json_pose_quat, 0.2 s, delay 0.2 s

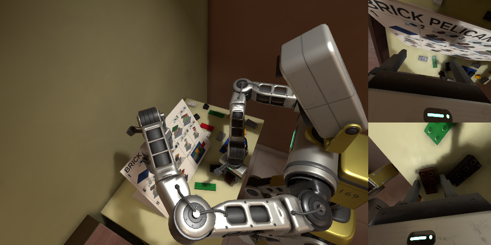R 272 59 18, 0 -1 -100, 97 -26 0, 51. L 503 220 240, 0 0 -100, 0 -100 0, 110. Base. Camera 194 496 851, 38 -56 -73, -87 -49 -8
{"right": {"position": [0.272, 0.059, 0.018], "rotation": [0.002, 0.793, 0.610, -0.003], "gripper": 0.051}, "left": {"position": [0.503, 0.220, 0.240], "rotation": [0.000, -1.000, 0.000, -0.001], "gripper": 0.110}, "base": [0.000, 0.000, 0.000]}

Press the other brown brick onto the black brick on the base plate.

{"right": {"rotation": [0.002, 0.793, 0.610, 0.002], "gripper": 0.020}}
